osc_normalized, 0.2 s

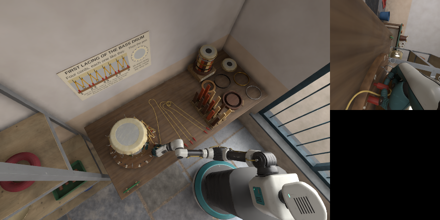R 685 -352 52, 70 -48 -53, 58 81 2, 2, tips 17 33 107, 18 57 109, 6 45 64, -10 43 56, -22 42 51. Base. Camera 648 -116 1405, -5 -38 -92, -100 6 3

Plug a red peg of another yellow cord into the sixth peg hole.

[0.003, 0.003, -0.015, 0.000, 0.000, 0.000, 1.00, 0.000, 0.000, 0.000, 0.000, 0.000, 0.000, 0.000, 0.000, 0.000, 0.000, 0.000, 0.000, 0.000, 0.000, 0.000, 0.000, 0.000, 0.000]
